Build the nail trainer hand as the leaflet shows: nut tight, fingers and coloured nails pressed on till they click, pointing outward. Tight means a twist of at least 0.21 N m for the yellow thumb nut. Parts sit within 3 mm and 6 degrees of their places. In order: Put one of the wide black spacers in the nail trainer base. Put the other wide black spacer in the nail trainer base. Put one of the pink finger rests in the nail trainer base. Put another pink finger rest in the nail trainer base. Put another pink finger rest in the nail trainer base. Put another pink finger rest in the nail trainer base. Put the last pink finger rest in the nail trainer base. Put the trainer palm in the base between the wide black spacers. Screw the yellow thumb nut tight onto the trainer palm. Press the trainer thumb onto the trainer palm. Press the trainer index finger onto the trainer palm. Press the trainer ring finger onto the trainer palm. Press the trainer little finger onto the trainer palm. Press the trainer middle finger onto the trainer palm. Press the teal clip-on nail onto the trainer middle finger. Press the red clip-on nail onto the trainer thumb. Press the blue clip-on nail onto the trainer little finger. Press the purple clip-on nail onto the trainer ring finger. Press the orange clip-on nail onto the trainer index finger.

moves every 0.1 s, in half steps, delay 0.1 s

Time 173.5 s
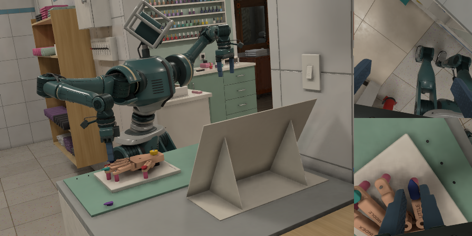C513 R424613606500600500490500600020e363543646 L556565751499600499442499419110e543515825

R511486399502488499500
R512498382502486499500
R512504374500486500500
R512508372498486501500
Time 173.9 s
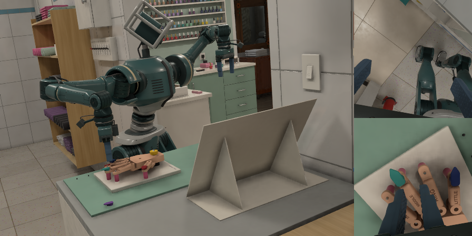C513 R426610587500600501482499598020e369547636 L556565751499600499442499419110e543515825

R512512374498486501511
R512518374498486501500
R512524382498488501500
R510526397498488499500
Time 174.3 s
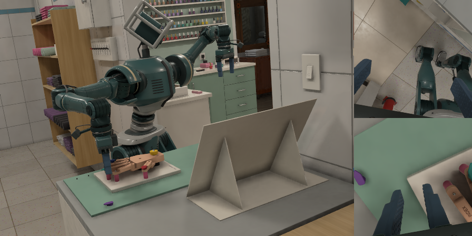C513 R429613560500600501472499596031e386556621 L556565751499600499442499419110e543515825

R508526412498490499500
R507524436496492501500
R505524457
R500516477
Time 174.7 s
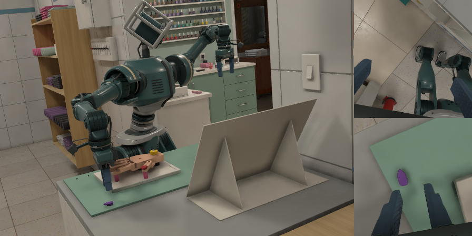C513 R431619540501600501465500594031e409563611 L556565751499600499442499419110e543515825

hold
R499500498
hold
hold
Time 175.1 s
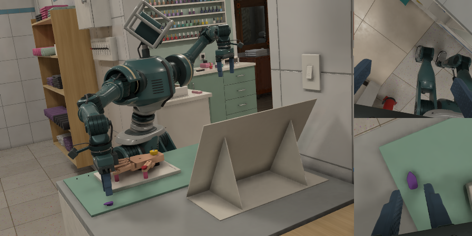C513 R431620538500600500465500594031e410563611 L556565751499600499442499419110e543515825

R499508498
R498520499
R500532500
R500538500500498500500
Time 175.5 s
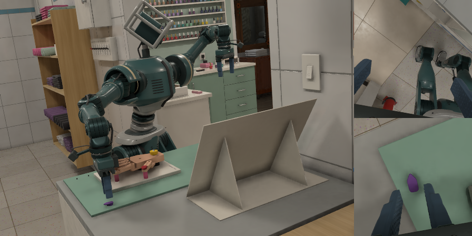C513 R431624538500600500465500594031e411565611 L556565751499600499442499419110e543515825

R500534500
R499526498500500500500
R500514500
hold
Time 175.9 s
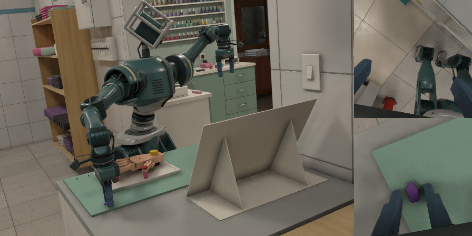C513 R431630538500600500464500593031e413567610 L556565751499600499442499419110e543515825

R500500500
R500500500500500500469
hold
hold
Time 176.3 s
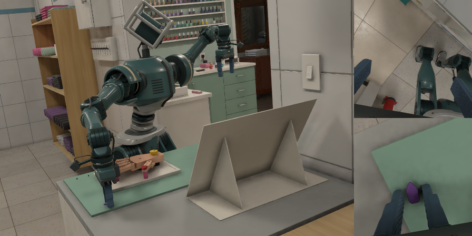C513 R431630538500600500464500593022e413567610 L556565751499600499442499419110e543515825

hold
hold
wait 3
R500486500
R499470504
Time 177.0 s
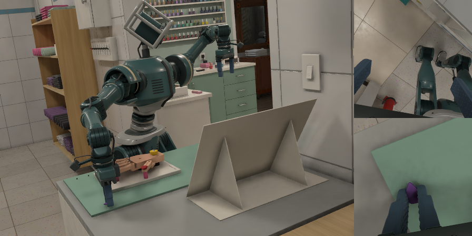C513 R431629538500600500464500593014e412566610 L556565751499600499442499419110e543515825

R494460524
R491456548
R487458570
R484464590
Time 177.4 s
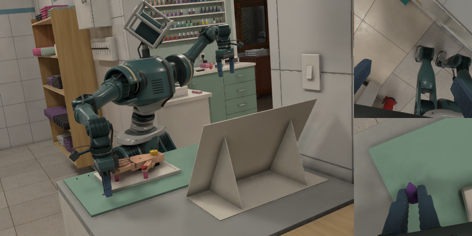C513 R430621545500600499464501593014e396561615 L556565751499600500442499419110e543515825

R481468601502502499500
R480468607e412450558
R482468611e422458564
R482470611
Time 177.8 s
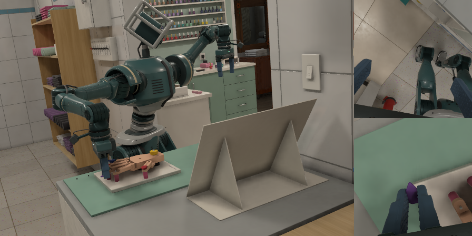C513 R426613567500600499465501594014e377551628 L556565751499600500442499419110e543515825

R481474609
R481482603
R485492587502502499500
R489506557
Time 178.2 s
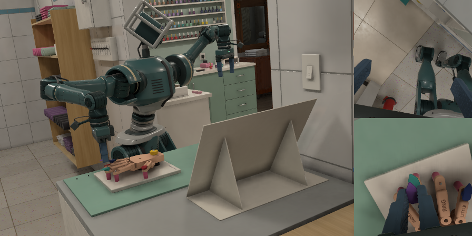C513 R422608589500600499465501594014e365543642 L556565751499600500442499419110e543515825

R496512528
R499508511
hold
hold
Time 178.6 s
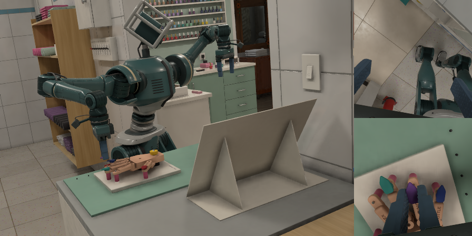C513 R421610595500600500466500594014e364542644 L556565751499600500442499419110e543515825

hold
R499510498
R499520498
R500526500
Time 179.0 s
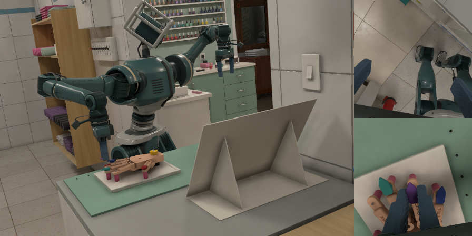C513 R420612595501600500466500594014e364542644 L556565751499600499442499419110e543515825

R500526500
R502520499
R500514500
R500508500
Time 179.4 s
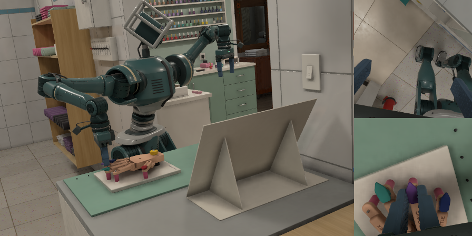C513 R421617595501600500466500594014e365543643 L556565751499600499442499419110e543515825

hold
hold
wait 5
R502506499
R502512499
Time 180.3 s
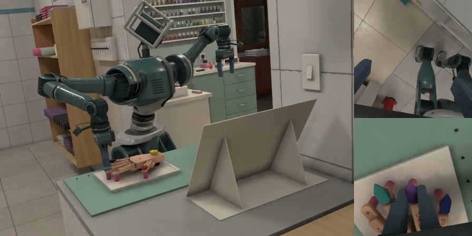C513 R421617595500600500466500594014e365543643 L556565751499600499442499419110e543515825

R502518499
R502522499
R502522499
hold
R502514499
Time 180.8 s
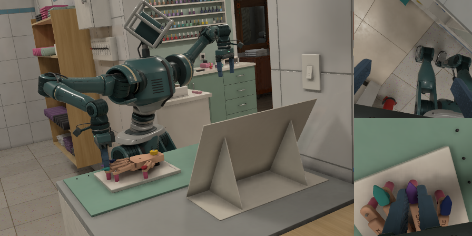C513 R420618595501600500466500594014e365542642 L556565751499600499442499419110e543515825

R502506499
R502500499
R502492499
R502492499500500500500e498506501
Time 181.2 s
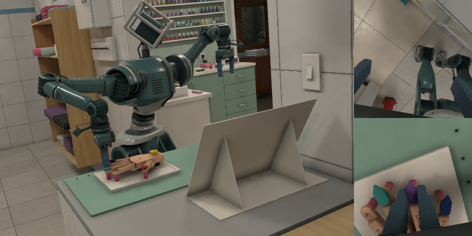C513 R420617595500600501466500594014e365542643 L556565751499600500442499419110e543515825

R502492499
hold
hold
R502492499500500500510
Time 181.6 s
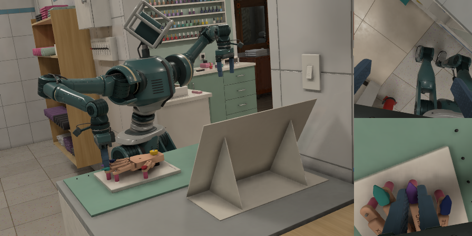C513 R420617595500600501466499594014e365543643 L556565751499600500442499419110e543515825

R502492499500500500507
R501496502500500500500
hold
R500494500
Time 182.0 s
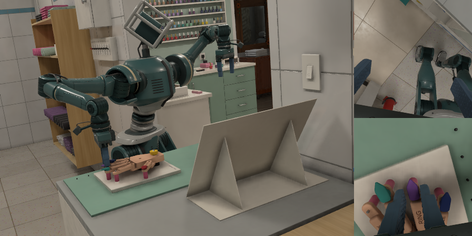C513 R421616595500600500466500594021e365543643 L556565751499600499442499419110e543515825

R501480502
R518466512500486500500
R547458526500464500500
R573464538500442500500
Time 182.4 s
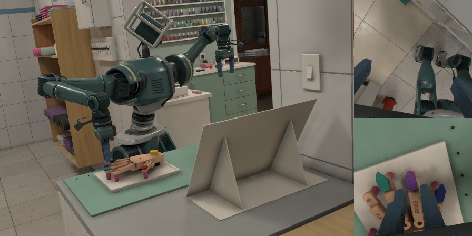C513 R426609598500600500454500589021e365543642 L556565751499600499442499419110e543515825

R592480547501428502500
R602490552501420502500
R605494554500418500500
R605496554500420500500
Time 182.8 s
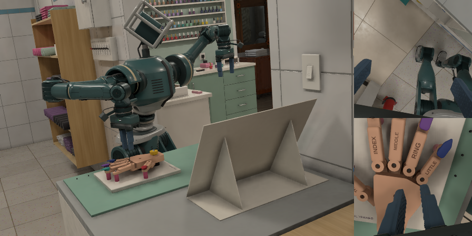C513 R444606607500600500417500556021e371547634 L556565751499600500442499419110e543515825

R607498555500420500500
R607500555502420499500
R605502554502420499500
R605504554500418500500e618542448
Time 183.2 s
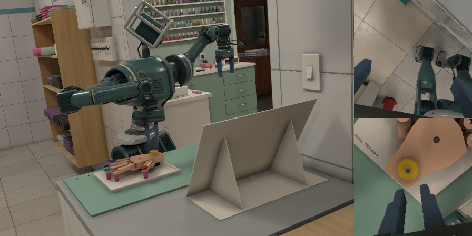C513 R467606620500600500400500497021e389557619 L556565751499600500442499419110e543515825

R606508553500418500500
R605514554500420500511
R605522554500420500500
R602526552500422500500
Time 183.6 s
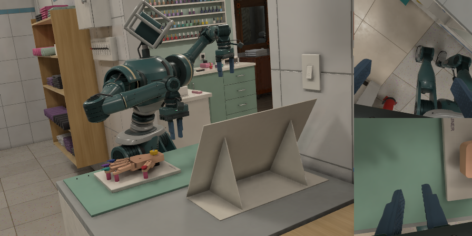C513 R492609633499600500425499434032e423567609 L556565751499600500441499419110e543515825

R603530554502422499500
R598532551502424499500
R590534547499430498500
R573532538499444498500
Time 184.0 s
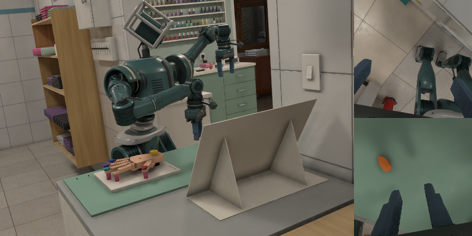C513 R513616645499600500472500404032e447573612 L556565751500600500442499419110e543515825

R548528524500464500500
R524520510502482499500
R509508504501494498500
hold
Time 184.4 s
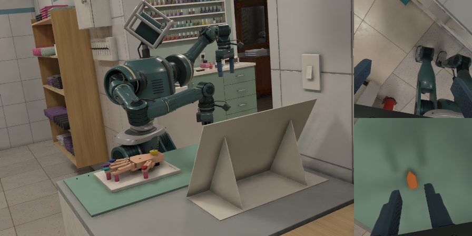C513 R520620648500600500490500400032e453575615 L556565751499600500441499419110e543515825

hold
hold
R500510500
R500522500
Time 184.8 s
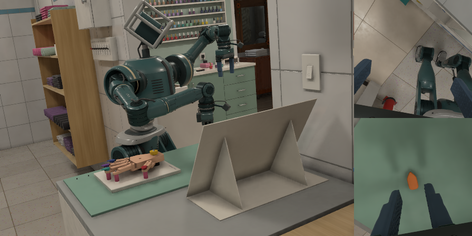C513 R520620648500600500490500401032e453575615 L556565751499600499442499419110e543515825

R500534500
R500538500
R500534500
R500526500
